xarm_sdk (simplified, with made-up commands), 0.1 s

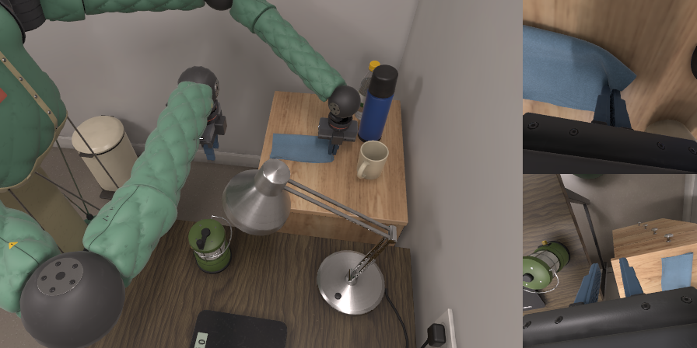R 600 48 973, 0 -1 -100, 0 100 -1, 30. L 913 255 774, -5 0 -100, 100 4 -5, 3. Camera 863 -567 1736, -13 58 -80, 99 16 -5
right.set_servo_cartesian([599.7, 48.2, 973.1, -179.7, 0.1, -180.0])
right.set_gripper_position(229)
left.set_servo_cartesian([913.4, 255.4, 774.3, -176.9, 0.1, 92.5])
left.set_gripper_position(22)

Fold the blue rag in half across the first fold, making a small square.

right.set_servo_cartesian([600.0, 48.4, 973.0, -179.7, 0.1, -180.0])
left.set_servo_cartesian([901.7, 256.4, 800.1, -181.6, 0.2, 92.5])
left.set_gripper_position(2)
